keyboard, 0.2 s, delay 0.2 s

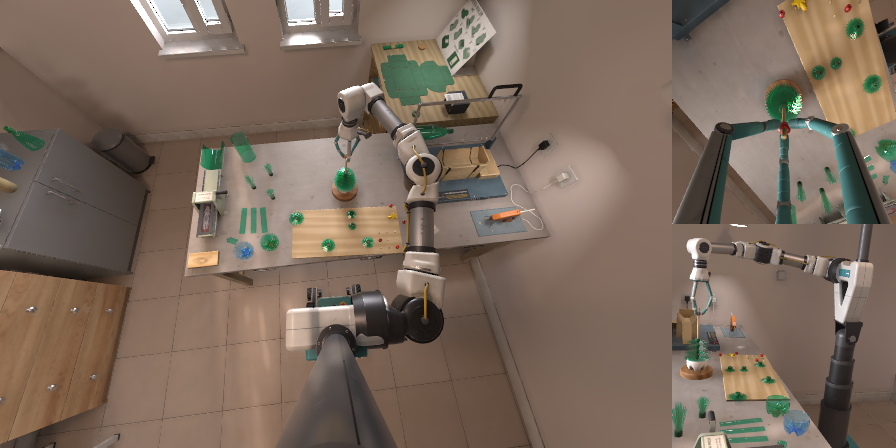R 48 853 671, 0 100 0, -81 0 -59, 13, tips 0 -12 199, 11 7 199, -12 7 199. Base. Camera 1154, 0 93 37, 100 0 0

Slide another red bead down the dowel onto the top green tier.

> f32 x13
